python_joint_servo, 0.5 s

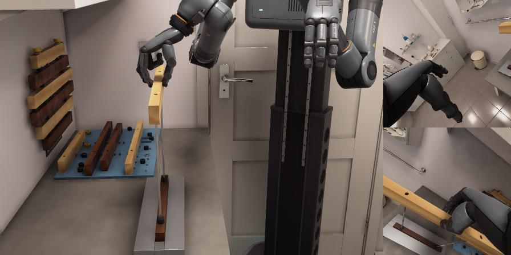R joints 32 5 -25 94 -21 -111 80, 604 -142 391, 10 4 -99, 55 -83 2, 16, tips 16 29 123, 25 62 125, 6 62 124, -14 43 57. L joints 20 8 -12 128 -10 -115 30, 509 216 464, 0 0 -100, -94 -33 0, 96, tips 17 13 122, 29 -106 123, 6 -107 125, -18 -107 121. Torso joints 897. Camera 1424 490 627, -79 -51 -33, -54 84 -2
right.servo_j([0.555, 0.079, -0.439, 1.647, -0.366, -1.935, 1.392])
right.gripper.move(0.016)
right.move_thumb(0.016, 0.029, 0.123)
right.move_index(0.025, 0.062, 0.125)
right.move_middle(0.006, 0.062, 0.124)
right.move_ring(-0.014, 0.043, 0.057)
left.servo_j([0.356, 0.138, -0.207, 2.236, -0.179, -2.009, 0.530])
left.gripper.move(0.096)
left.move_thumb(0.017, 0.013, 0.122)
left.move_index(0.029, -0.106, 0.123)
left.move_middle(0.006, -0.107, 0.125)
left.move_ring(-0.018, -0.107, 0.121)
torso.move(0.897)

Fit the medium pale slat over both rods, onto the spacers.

right.servo_j([0.535, 0.079, -0.446, 1.635, -0.371, -1.907, 1.406])
right.gripper.move(0.002)
right.move_thumb(0.019, 0.054, 0.114)
right.move_index(0.024, 0.048, 0.120)
right.move_middle(0.006, 0.050, 0.118)
right.move_ring(-0.013, 0.043, 0.057)
left.servo_j([0.356, 0.138, -0.208, 2.237, -0.179, -2.009, 0.530])
